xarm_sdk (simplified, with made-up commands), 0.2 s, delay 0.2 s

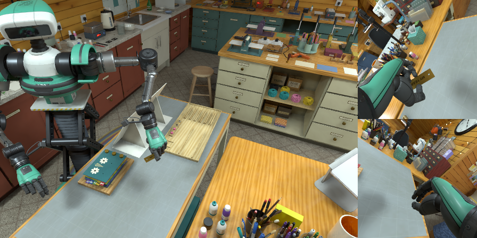R 520 77 128, 31 27 -91, 66 62 41, 4, tips 15 37 124, 23 56 126, 6 56 126, -10 40 66, -21 39 60. L 404 545 205, -1 2 -100, -91 -42 0, 12, tips 18 -27 107, 18 -65 108, 6 -45 64, -10 -42 57, -22 -41 52. Base. Camera 1126 609 977, -79 5 -61, 5 100 1
right.set_servo_cartesian([520.3, 77.0, 127.9, 155.5, 1.0, 132.7])
right.set_gripper_position(33)
right.move_thumb(14.6, 37.3, 124.5)
right.move_index(23.4, 55.8, 125.5)
right.move_middle(6.2, 56.3, 125.6)
right.move_ring(-9.9, 40.3, 66.1)
right.move_little(-21.2, 39.2, 59.9)
left.set_servo_cartesian([404.4, 544.9, 204.8, -179.8, 1.4, -64.9])
left.set_gripper_position(111)
left.move_thumb(18.3, -27.4, 106.8)
left.move_index(17.9, -65.1, 107.8)
left.move_middle(6.2, -44.8, 64.2)
left.move_ring(-9.7, -41.8, 57.5)
left.move_little(-21.6, -41.2, 52.3)
base.move(0.0, 0.0, 0.0)

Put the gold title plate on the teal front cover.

right.set_servo_cartesian([520.4, 77.0, 128.0, 155.6, 1.1, 132.8])
right.move_thumb(14.6, 37.1, 124.6)
right.move_index(23.4, 55.1, 125.5)
right.move_middle(6.2, 55.5, 125.5)
right.move_ring(-10.0, 40.6, 65.7)
right.move_little(-21.3, 39.3, 59.5)
left.set_servo_cartesian([404.1, 545.1, 204.7, -179.4, 1.1, -66.1])
left.set_gripper_position(77)
left.move_thumb(18.4, -29.6, 105.7)
left.move_index(17.7, -62.3, 106.7)
left.move_middle(6.2, -44.8, 64.1)
left.move_ring(-9.8, -42.0, 57.2)
left.move_little(-21.3, -41.2, 52.4)
base.move(0.2, -0.1, 0.0)
